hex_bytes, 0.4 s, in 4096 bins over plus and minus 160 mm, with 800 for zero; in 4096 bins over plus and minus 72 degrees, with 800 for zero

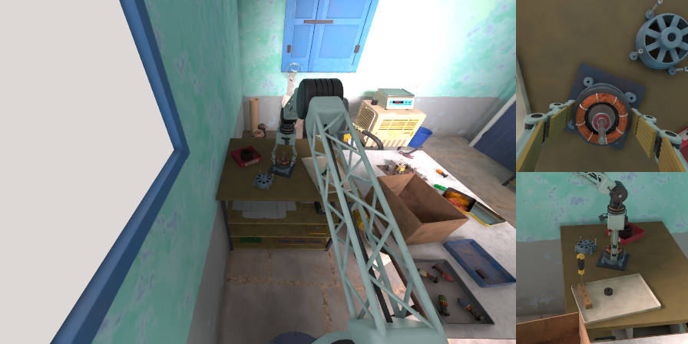R 175 773 992, 0 100 0, -98 0 19, 106. Base. Camera 837, 0 66 75, 100 0 0

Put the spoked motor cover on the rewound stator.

7F98027F78008008003D6800800800
